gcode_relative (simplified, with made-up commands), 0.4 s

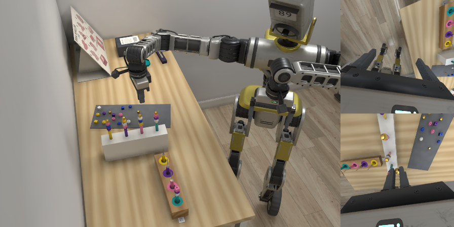R 336 -522 275, -1 0 -100, -79 -61 0, 12. L 402 -33 340, 0 0 -100, 0 -100 0, 110. Base. Camera 1224 -125 1113, -69 -21 -69, -28 96 -2

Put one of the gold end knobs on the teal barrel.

T1 G91 G1 X77.5 Y62.4 Z35.6 A0.0 B-0.2 C12.1 S8.3
